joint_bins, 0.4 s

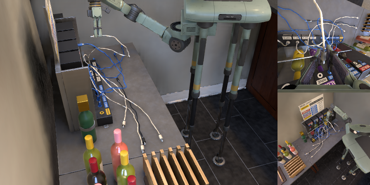R joints 27 107 -54 74 117 -110 38, 708 178 1134, -7 41 -91, -42 82 40, 14. Torso joints 583. Base. Camera 290 1692 1924, 10 -78 -62, -99 -10 -3

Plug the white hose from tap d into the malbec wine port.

93 137 105 60 115 123 102 0 128 128 128 128
